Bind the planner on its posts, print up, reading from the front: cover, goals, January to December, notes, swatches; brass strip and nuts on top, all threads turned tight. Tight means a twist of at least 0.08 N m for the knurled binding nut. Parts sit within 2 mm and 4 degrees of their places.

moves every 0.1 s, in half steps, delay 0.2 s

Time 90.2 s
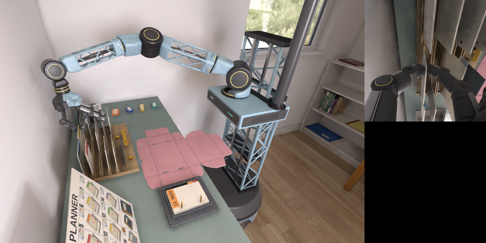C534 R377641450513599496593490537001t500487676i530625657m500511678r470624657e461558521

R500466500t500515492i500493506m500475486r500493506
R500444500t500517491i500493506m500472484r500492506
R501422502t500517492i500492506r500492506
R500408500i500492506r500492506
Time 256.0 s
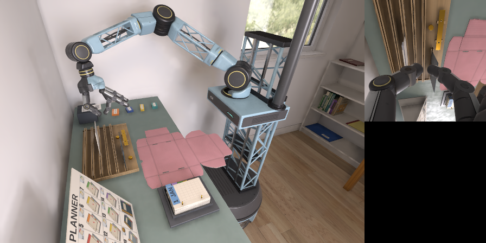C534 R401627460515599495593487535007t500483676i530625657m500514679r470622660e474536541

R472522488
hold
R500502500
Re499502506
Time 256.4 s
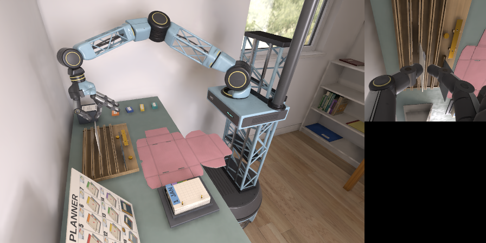C534 R394631458514599496592489537007t500483676i530625657m500514679r470622660e470540536

Rr500503497
Rr500504496
R502502499
R502516499
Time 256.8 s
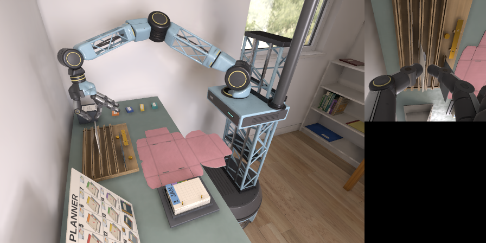C534 R394631459513599496592489537007t500483676i530625657m500514679r470622660e470541537

R503530500
R503538500
R503536500
R503530500
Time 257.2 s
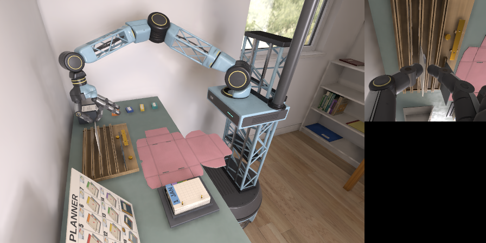C534 R394636459513599496592489537007t500483676i530625657m500514679r470622660e469542537

R502522499
R500512500
hold
hold
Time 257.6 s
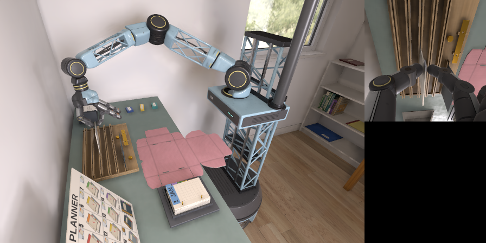C534 R395642458513599496592489537007t500483676i530625657m500514679r470622660e468545537

hold
R500502500t500504500m500495500r500503497
Rt500506500m500494500
Rm500494500
Rt500503500m500498499
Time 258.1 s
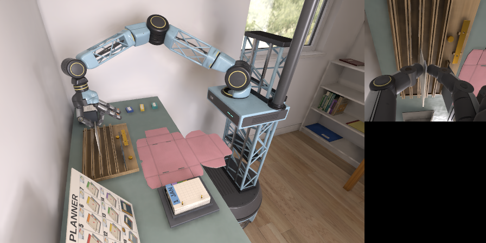C534 R394642459513599496592489537001t500486676i530625657m500511679r470621660e468545537

R500494500t500506497i500497503m500488494r500502498
R500486500t500513493i500493506m500478488r500499501
R500466500t500518490i500493506m500471484r500495504e505490504
R500446500i500492506r500493505e510482503
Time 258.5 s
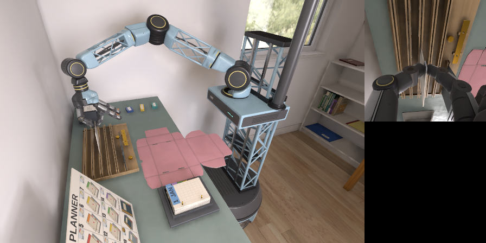C534 R394641459513599496592489537000t500488676i530624658m500509678r470620661e468545537

R500424500i500492506r500492506e515468497
R502408499i500492506r500492505e518462494
R500400500t500517492i500492505r500492505e519460492
R501402502i500492505e519462492
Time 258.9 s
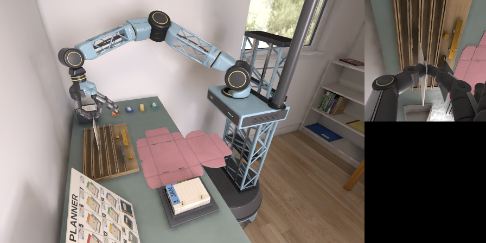C534 R394628459513599496592490537000t500489675i530613666m500508678r470612667e470540537

R507402503i500492505r500493504e520462493
R516406506i500492504
R538418515
R555436522i500496502r500496502
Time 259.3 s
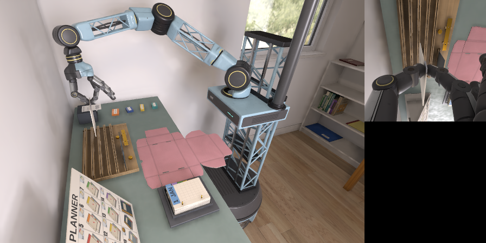C534 R395607459513599496592490537000t500489675i530604672m500508678r470603673e474532536

R542462517i500495502
hold
R499504498
R500502500r500498501
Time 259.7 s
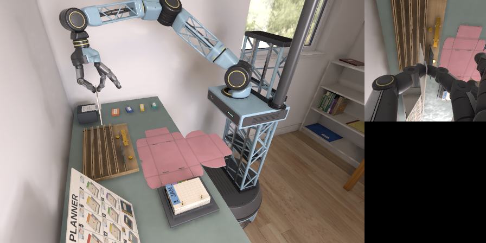C534 R404596462512599496592490537000t500489675i530597675m500508678r470599675e482521540

R508498497499500498500t500515493m500475487
R531500468491496494500t500511495m500482491
R559500438482494488500t500508497m500486494r500499500e498510518
R574500425475492486500t500506498m500489496r500499500
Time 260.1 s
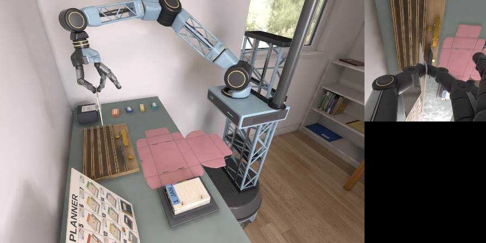C534 R405596461514599495592489537000t500489675i530595676m500508678r470597676e482521540

R577502425475492486500t500505498m500491497r500499500
R576504424474492484500t500504498i500501500m500493497
R577506422474492484500t500503498i500504498m500494497r500503498
R576510424476492483500t500503499i500507497m500494498r500506497
